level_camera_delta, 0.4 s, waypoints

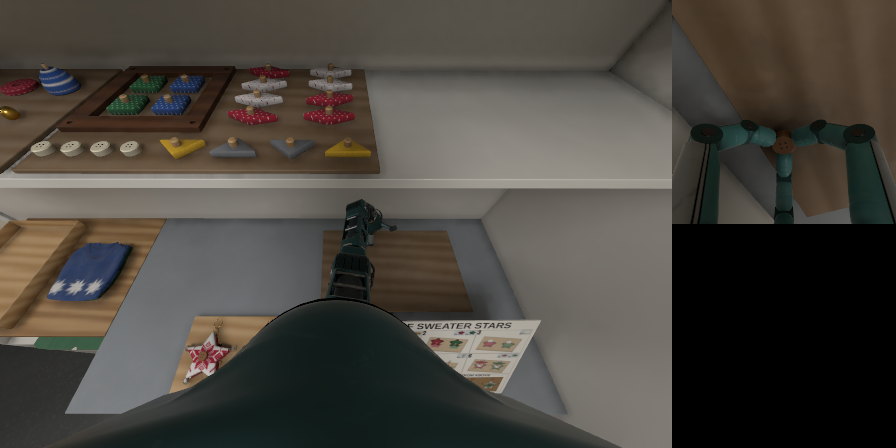R 130 816 494, 0 100 0, -81 0 -58, 21, tips 0 -19 135, 16 9 135, -16 9 136. Base. Camera 833, 0 83 56, 100 0 0

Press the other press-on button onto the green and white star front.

R500487500500500500486t500505497i493495495m507495495 B500500500
